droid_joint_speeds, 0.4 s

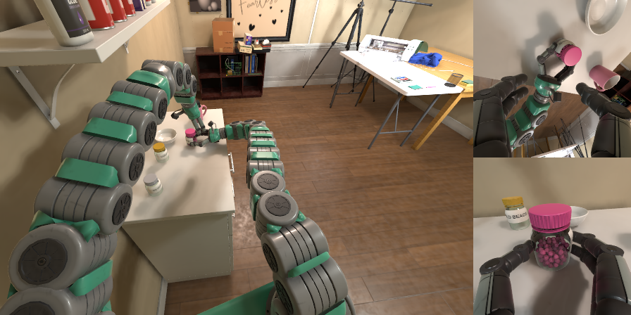R joints -3 31 13 5 79 31 -21, 881 -95 34, 25 95 -18, 97 -26 -1, 52, tips 0 -35 145, 12 34 146, -12 34 146. L joints -8 18 -11 8 11 23 -143, 804 -117 174, 36 -15 -92, 92 21 32, 75, tips 0 47 145, 12 -46 147, -12 -46 146. Camera 28 -28 677, 68 -25 -68, -34 -94 0

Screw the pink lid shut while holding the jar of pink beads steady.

[0.03, 0.03, -0.03, -0.04, 0.04, 0.00, 0.08, 0.71, 0.000, 0.000, 0.000, 0.000, 0.000, 0.000, 0.000, 0.000, 0.000, 0.00, 0.00, 0.00, 0.00, 0.00, 0.00, 0.00, 0.40, 0.000, 0.000, 0.000, 0.000, 0.000, 0.000, 0.000, 0.000, 0.000]
